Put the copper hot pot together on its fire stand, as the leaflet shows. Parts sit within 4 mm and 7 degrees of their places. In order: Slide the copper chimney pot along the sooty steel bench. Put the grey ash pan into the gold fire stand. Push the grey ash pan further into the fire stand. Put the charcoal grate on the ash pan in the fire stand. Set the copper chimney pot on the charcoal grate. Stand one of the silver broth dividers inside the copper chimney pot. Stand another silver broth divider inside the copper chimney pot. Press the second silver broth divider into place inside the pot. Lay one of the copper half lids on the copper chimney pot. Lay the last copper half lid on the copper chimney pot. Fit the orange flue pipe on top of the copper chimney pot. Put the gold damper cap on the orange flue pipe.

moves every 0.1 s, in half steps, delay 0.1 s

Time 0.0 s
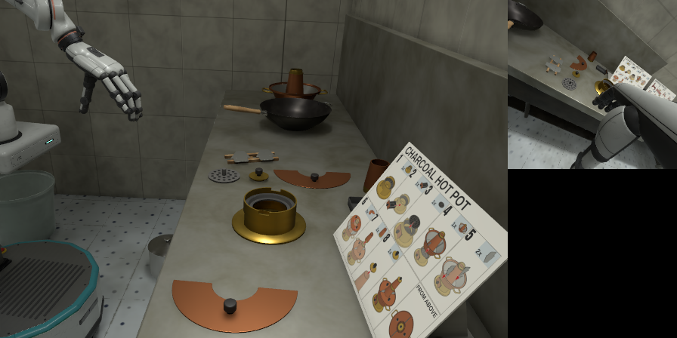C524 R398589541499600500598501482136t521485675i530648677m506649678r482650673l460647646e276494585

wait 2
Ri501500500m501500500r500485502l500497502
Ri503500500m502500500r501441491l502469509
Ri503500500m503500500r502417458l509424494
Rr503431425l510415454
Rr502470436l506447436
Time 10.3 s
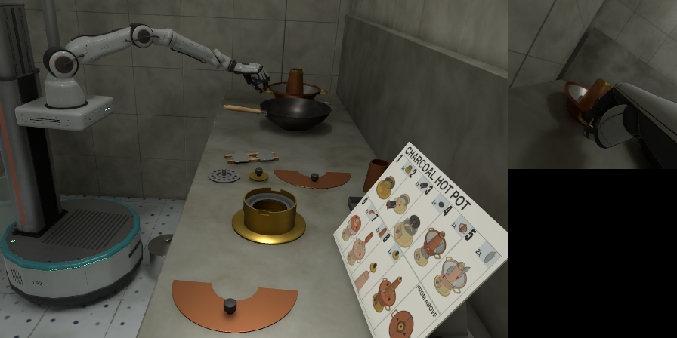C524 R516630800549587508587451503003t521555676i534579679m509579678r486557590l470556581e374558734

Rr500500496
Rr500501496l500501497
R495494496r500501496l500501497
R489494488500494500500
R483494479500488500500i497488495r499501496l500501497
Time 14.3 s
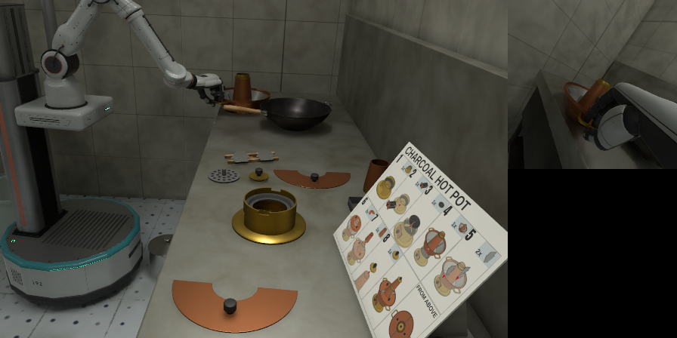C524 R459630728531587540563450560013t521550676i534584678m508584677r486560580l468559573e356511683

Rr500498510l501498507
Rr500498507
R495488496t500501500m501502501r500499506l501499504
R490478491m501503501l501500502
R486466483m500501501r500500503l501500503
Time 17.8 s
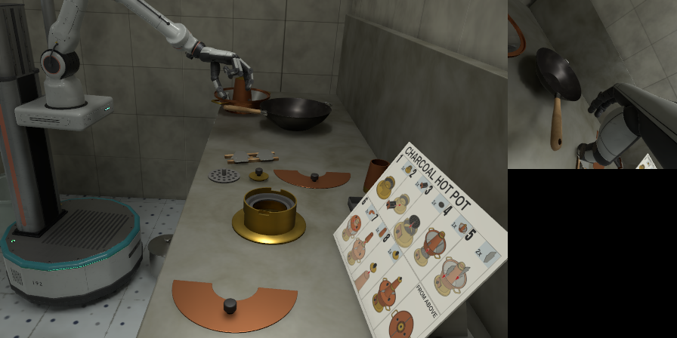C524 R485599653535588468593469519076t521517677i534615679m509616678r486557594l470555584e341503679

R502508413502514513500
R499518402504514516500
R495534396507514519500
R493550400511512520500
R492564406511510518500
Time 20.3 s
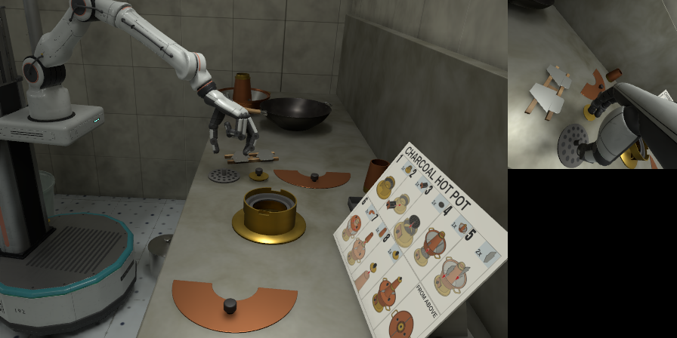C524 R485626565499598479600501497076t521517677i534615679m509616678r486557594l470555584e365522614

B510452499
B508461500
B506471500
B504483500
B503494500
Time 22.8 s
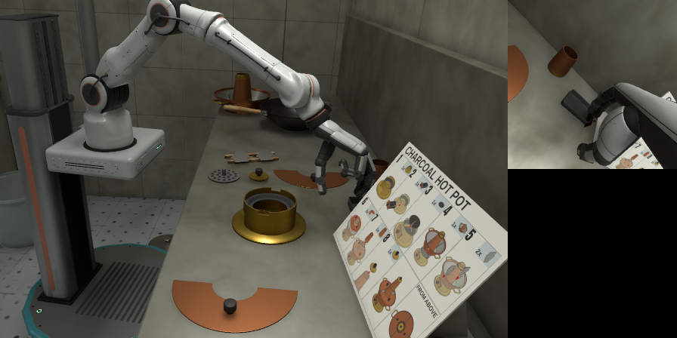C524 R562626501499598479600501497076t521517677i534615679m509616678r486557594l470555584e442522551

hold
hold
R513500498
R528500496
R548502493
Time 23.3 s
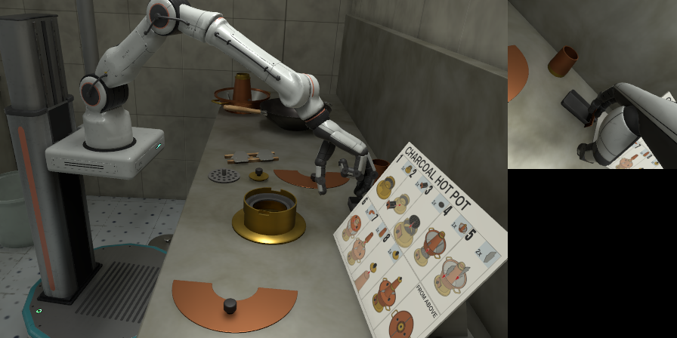C524 R563626501499598479600500497076t521517677i534615679m509616678r486557594l470555584e443523550

R563502491500498500500
R567506490
R561512491
R542518491
R521518493
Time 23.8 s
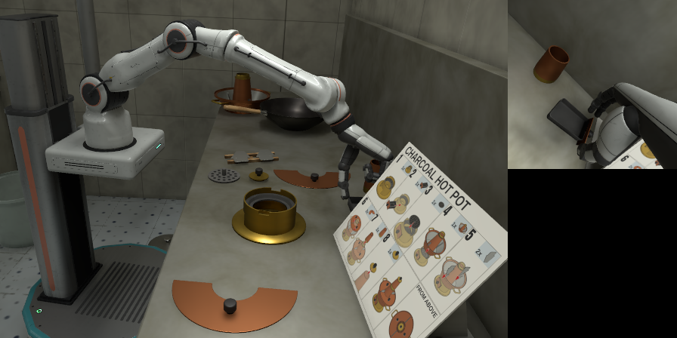C524 R579628498498598480600502498076t521517677i534615679m509616678r486557594l470555584e454539547

R506510495499500496500
R501502498
hold
hold
hold
hold
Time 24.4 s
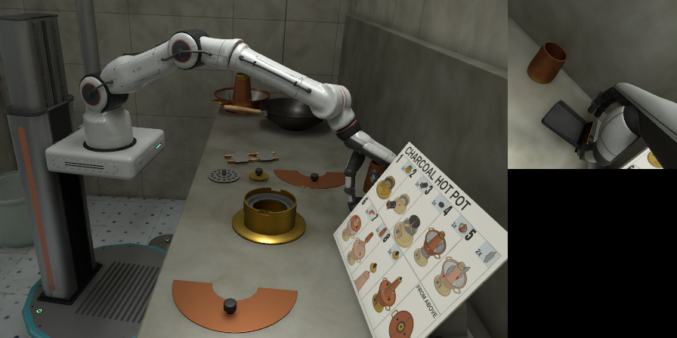C524 R582631497499598479600500498076t521517677i534615679m509616678r486557594l470555584e456543546

R498498501
hold
hold
R498496501
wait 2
R498514501
R496528501
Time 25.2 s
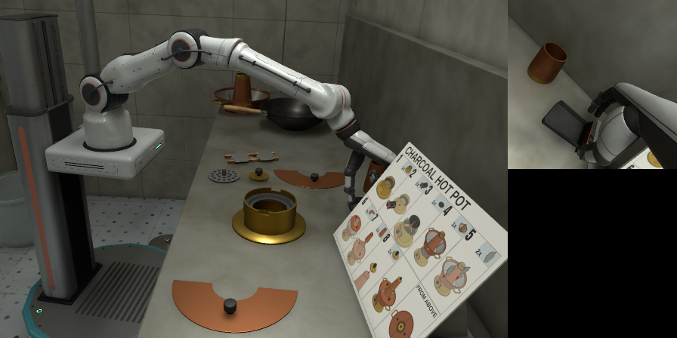C524 R582631498499598479600500498076t521517677i534615679m509616678r486557594l470555584e456543546

R496538501
R496534499
R496532499
R498528499
R498516501
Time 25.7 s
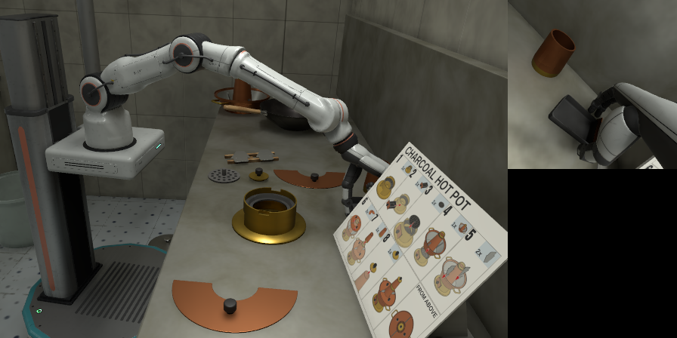C524 R581641497499598479600500498076t521517677i534615679m509616678r486557594l470555584e457546546

hold
hold
Rt500505500i500497500m500496500
Rt500508500i500495500m500494500
Ri500495500
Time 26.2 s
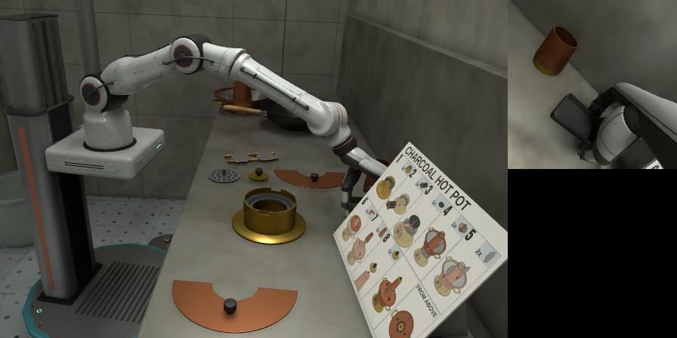C524 R581643498499598479600500498072t521520677i534613679m509613678r486557594l470555584e458546546

Rt500504500i500494500m500494500
Rt500499500i500494500m500499500
Rt501506499i500496499m500496499r499500499
Rt502523496i499491498m499491497r499500496l500501497
Rt503537492i498485497m499484495l501501496
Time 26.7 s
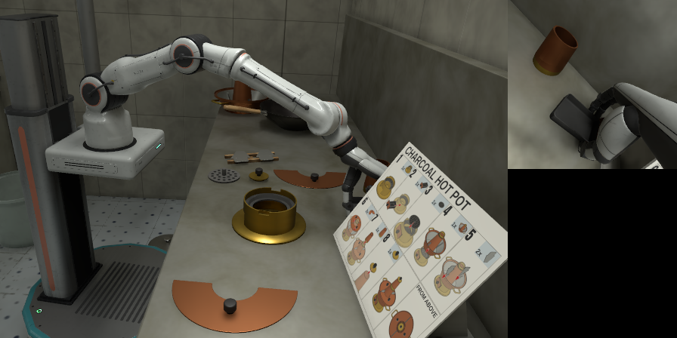C524 R581643498499598479600500498063t521523677i534608678m509608678r486557594l470555584e458546546

Rt503539490i498482496m499482494r500500496
Rt503539490i498479496m500480494r500500496l501501496
Rr500501496
Rr500501496l501501497
Rm499481495r500501496l500501497
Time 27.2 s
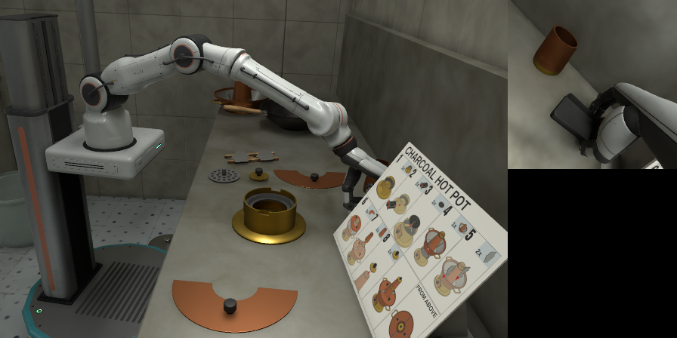C524 R581643498499598479600500498060t521526676i534608678m509608678r486557587l470557578e458546546

R500494500
R499480502r500501496l500501497
R497464512500502500500
R489452537500508500500r500501497l500501497
R478450562500516500500
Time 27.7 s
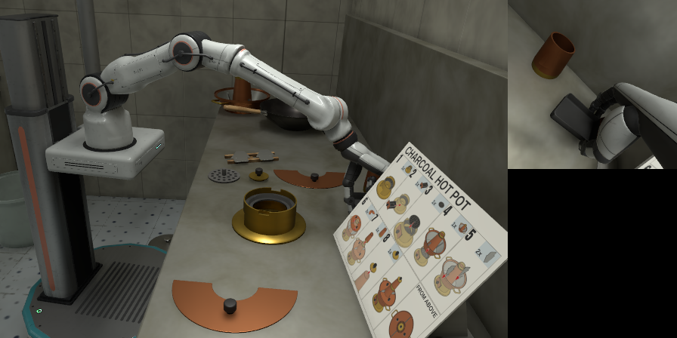C524 R581638499499598479600500497060t521526676i534608678m509608678r486559581l469559574e457545546

R457452577500524500500r499502498
R435454573500530500500
R421462563499532502500
R416470553501534502500
R412478543501536502500
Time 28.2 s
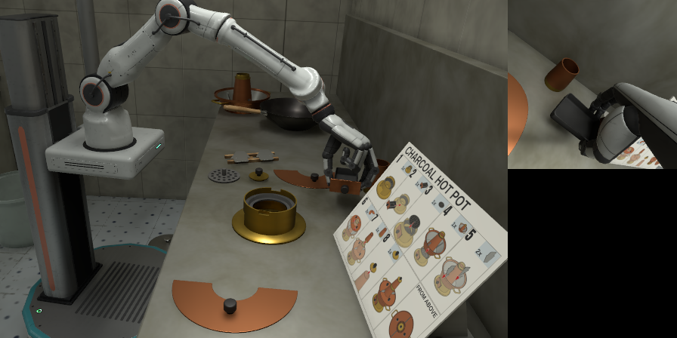C524 R566627517495598480596499472060t521526676i534608678m509608678r485560579l469559572e446523559

R408482536501536504500
R405486533501538504500
R407488527501540504500
R409492519499538504500
R410494516499538504500
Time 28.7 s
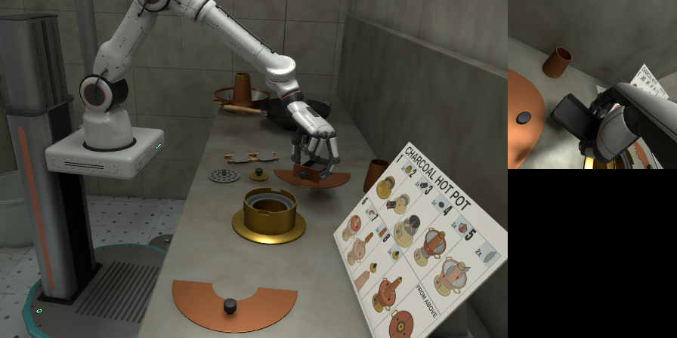C524 R542623526489598484580499440060t521526676i534608678m509608678r485560579l469559572e431509568

R409498513501540504500
R409500511501540504500
R409502505501538504500
R408502502501538504500
R407504498501540504500
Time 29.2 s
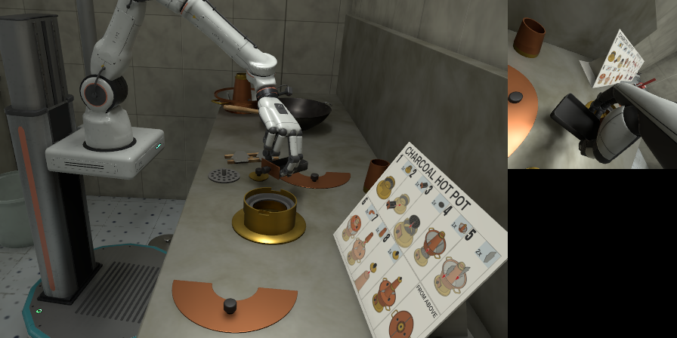C524 R517622529484598489554499416060t521526676i534608678m509608678r485560579l469559572e420502573

R406508494501540504500
R404512487501538504500t502539490r500501500
R403514482501538504500
R402518472501540502500
R402524459501540502500
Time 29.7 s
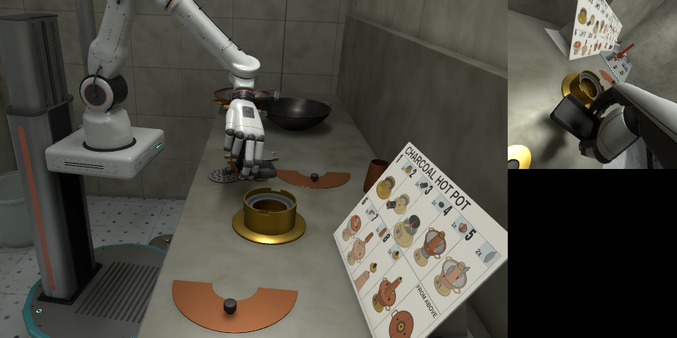C524 R492625527480598496521500402060t521526676i534608678m509608678r486561580l469559572e412499574

R409530440501536502500
R423536428501534504500
R442538419499530504500
R466536417499524502500
R483528430498516501500
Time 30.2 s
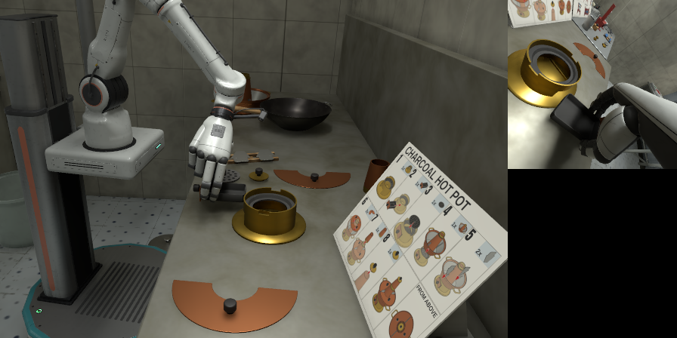C524 R472634510480598503490501401060t521526676i534608678m509608678r486561580l469559572e412499568

R494518450498510501500
R498510472
hold
hold
hold
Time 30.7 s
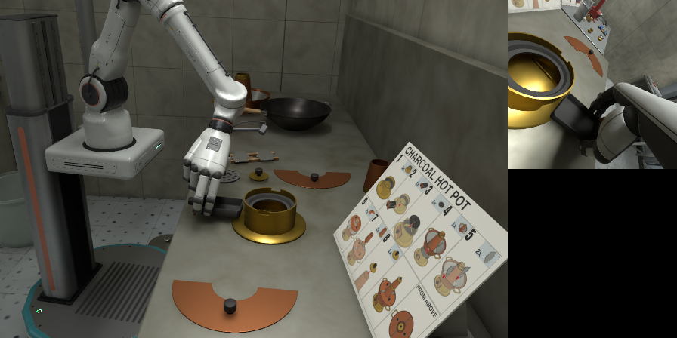C524 R471638501479598505483501401060t521526676i534608678m509608678r486561580l469559572e417502562

R502500499498500499500
R509502496499502498500
R516502496
R520502495
R520500495
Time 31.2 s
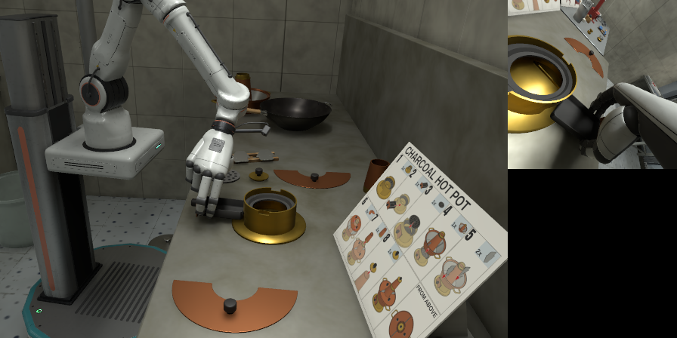C524 R474639500480598504482500402060t521526676i534608678m509608678r486561580l469559572e419503562

R518498495
R517496492
R515498490
R516498496501506498500
R515500504501512498500
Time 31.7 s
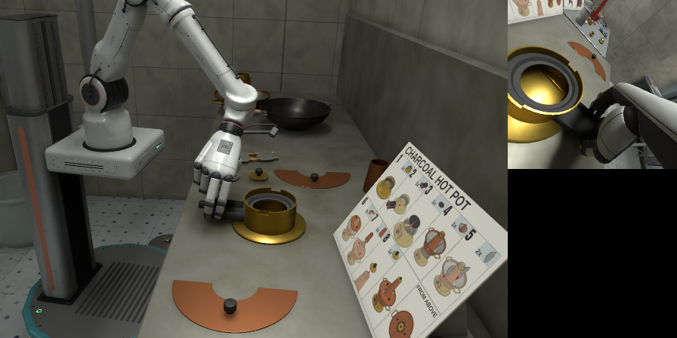C524 R479639498480598504482501402060t521526676i534608678m509608678r486561580l469559572e423505560

R511498505498508499500
hold
hold
hold
R508498502502506499500
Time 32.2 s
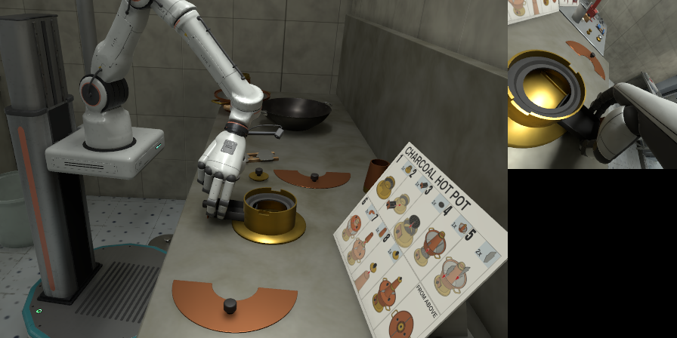C524 R481639499480598505477500403060t521526676i534608678m509608678r486561580l469559572e425507560

R518500503502510499500
R527502500502508501500
R530502496502506501500
R531500494
R527502493t502530494i499485498m500485497
